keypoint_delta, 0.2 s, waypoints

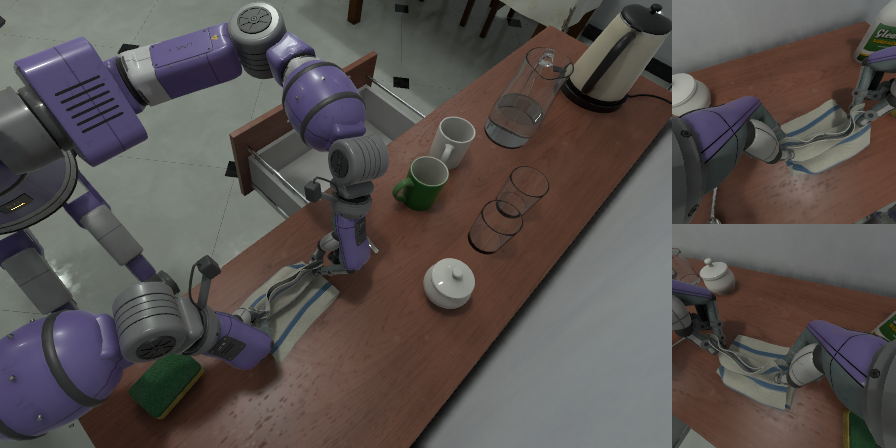R -71 646 205, 8 80 60, 75 35 -57, 0, tips 15 38 125, 16 52 126, 7 45 63, -10 43 56. L 23 647 302, -53 85 0, -61 -38 69, 0, tips 16 -37 126, 19 -51 126, 7 -45 63, -10 -43 56. Camera 1545, 7 85 52, 100 -8 0

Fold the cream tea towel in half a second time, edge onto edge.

R479489518514504493516500493t502517494i503487494m500500501r500500500 L479486526515509477516505476t501484494i500514495m500500500r500500500
